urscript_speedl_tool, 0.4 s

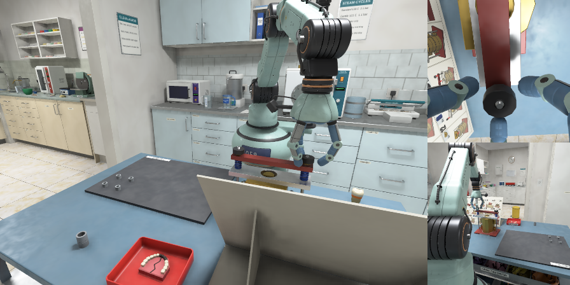R 219 198 468, 1 100 0, 84 -1 54, 44, tips 0 -30 146, 26 15 146, -26 15 146. Base. Camera 1262, 0 32 95, 100 0 0

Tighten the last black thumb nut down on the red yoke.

speedl(in_tool([0.000, 0.000, 0.000, -0.01, 0.01, -1.66]), a=5)
rq_move(192)
set_thumb([0.000, 0.018, 0.000])
set_index([-0.015, -0.009, 0.000])
set_middle([0.012, -0.007, 0.000])
set_base([0.000, 0.000, 0.000])
